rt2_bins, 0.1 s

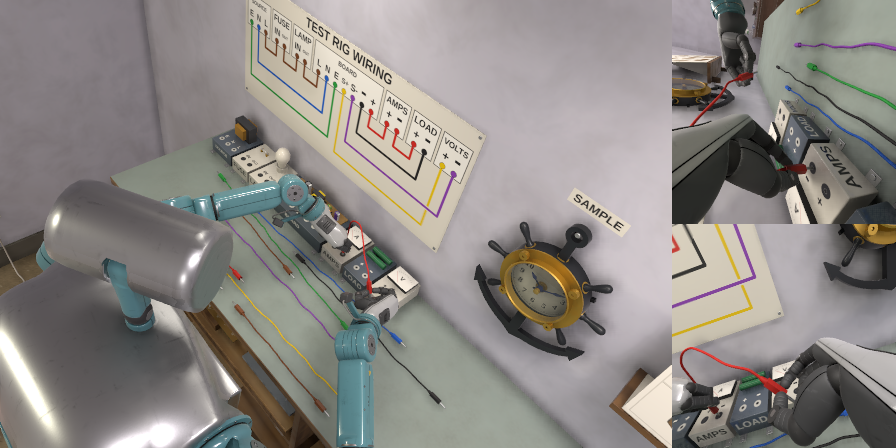R 589 -14 128, 36 78 -51, 91 -42 0, 0, tips 17 35 106, 19 57 108, 6 44 65. L 663 150 84, 57 -4 -82, 0 100 -5, 0, tips 14 -38 124, 16 -59 125, 7 -45 63. Base. Camera -49 -419 1136, 52 44 -73, 74 -65 13

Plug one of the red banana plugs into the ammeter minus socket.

0 128 128 128 128 128 128 254 128 128 128 128 128 128 128 128 128 128 128 128 128 126 128 255 128 126 127 128 130 127 128 128 128 128 128 128
